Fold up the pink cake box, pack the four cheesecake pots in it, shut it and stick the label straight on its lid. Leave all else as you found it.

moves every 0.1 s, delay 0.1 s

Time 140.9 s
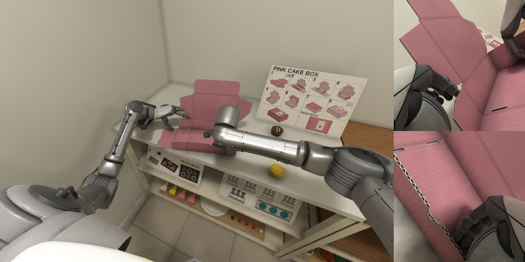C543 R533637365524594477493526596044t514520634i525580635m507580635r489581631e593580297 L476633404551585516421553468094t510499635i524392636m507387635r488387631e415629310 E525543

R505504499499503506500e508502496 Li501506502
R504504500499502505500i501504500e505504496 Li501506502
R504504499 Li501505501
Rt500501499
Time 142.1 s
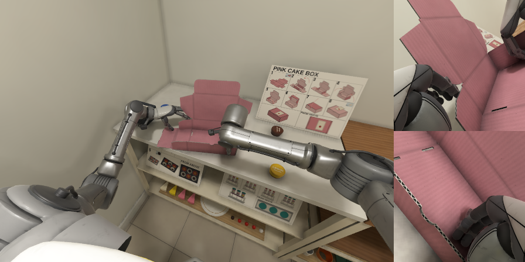C543 R533637365516596477493525597044t514521634i525582635m507580635r489580632e596581295 L476633404551585516421553468092t510499635i524394636m507387635r488387631e415629310 E525543

Li501501500
Ri500502500
Li501500500
Ri500501500
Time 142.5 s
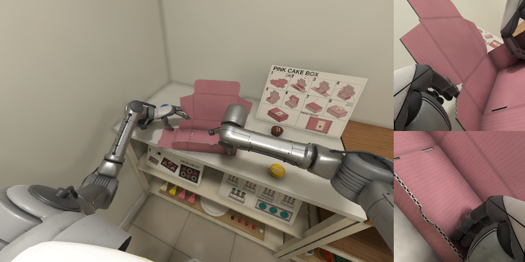C543 R533637365516596477493525597045t514521634i525582635m507580635r489581631e596581295 L476633404551585516421553468092t510499635i525394636m507387635r488387631e415629310 E525543

Rt500501500i500499500m500499500r499500500
R504504500499501500500t500502499
Rt500501500i500497500m500498500r500499500
Rt500506499r500496500
R503504500t501512498i499495499m500498499r500496501
Rt501517497i499493499m500496499
